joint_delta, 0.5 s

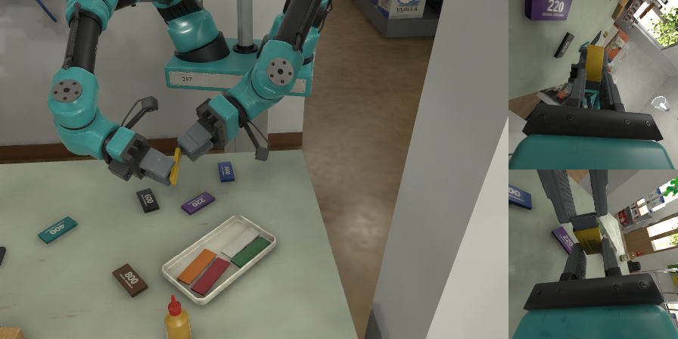R joints -4 67 49 65 58 10, 838 2 929, 26 93 -25, 52 9 85, 28. L joints -4 51 81 101 25 157, 792 36 955, 69 -63 -36, 52 9 85, 25. Camera 1473 265 1421, -80 -13 -59, -15 99 -1

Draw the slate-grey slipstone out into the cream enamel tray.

R500500501500500499472 L500479534528503470475
